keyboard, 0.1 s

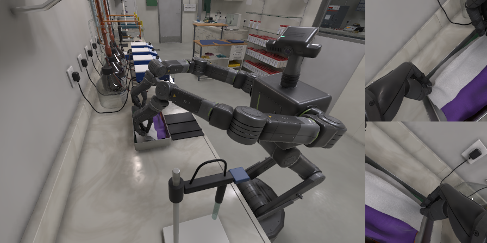R -217 475 815, 0 100 0, -96 0 -27, 0, tips 16 36 125, 22 49 125, 5 47 125, -13 47 122, -28 49 109. L -159 476 606, -2 100 0, 100 2 8, 0, tips 14 -35 125, 22 -48 125, 4 -48 125, -12 -47 121, -27 -49 109. Base. Camera 547, 1 57 82, 100 -2 0

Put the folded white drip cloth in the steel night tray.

R> a3 f3 s1 L> a3 f3 s1
